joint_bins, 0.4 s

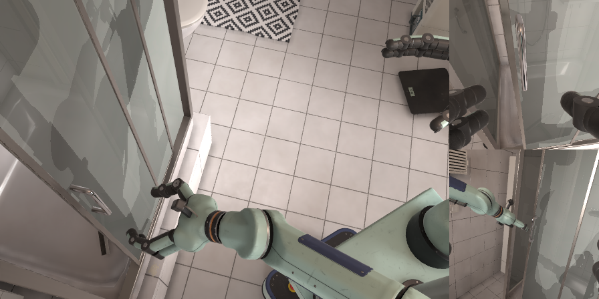R joints -29 -25 -16 124 39 72 -24, 340 -62 1416, 18 98 -11, 98 -17 6, 152, tips 0 -92 177, 15 90 178, -15 90 178. L joints 44 -33 20 135 124 -21 -23, 427 509 1239, 64 55 -53, 65 -76 0, 80, tips 0 52 176, 15 -50 178, -15 -51 178. Torso joints 495. Camera 130 496 2107, 36 -21 -91, -51 -86 0

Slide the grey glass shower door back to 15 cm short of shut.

done
